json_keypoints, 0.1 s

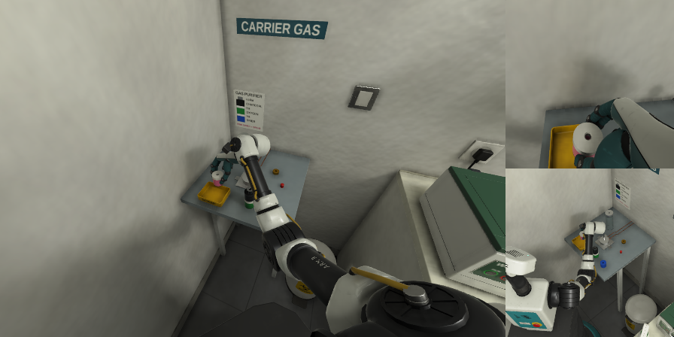R 612 -140 98, -12 45 -88, 97 25 0, 34, tips 16 21 124, 24 70 125, 6 71 125, -11 42 56, -22 42 51. Base. Head -25 40. Camera 84 -39 618, 67 -32 -67, -42 -91 1
{"arm": {"points": [626.4, -194.4, 203.8, 586.0, -146.7, 97.8, 638.4, -133.2, 97.7], "thumb": [15.9, 21.2, 124.2], "index": [23.8, 70.1, 125.1], "middle": [6.0, 70.6, 125.3], "ring": [-10.5, 42.5, 55.8], "little": [-22.2, 42.1, 50.8]}, "base": [0.0, 0.0, 0.000], "head": [-0.433, 0.704]}

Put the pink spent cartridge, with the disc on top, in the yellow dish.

{"arm": {"points": [626.2, -190.5, 185.4, 592.9, -142.3, 78.9, 630.6, -131.9, 78.9], "thumb": [17.8, 42.4, 119.1], "index": [22.3, 60.0, 122.6], "middle": [5.9, 60.5, 122.2], "ring": [-10.8, 42.7, 55.7], "little": [-21.7, 42.1, 50.7]}, "head": [-0.432, 0.704]}
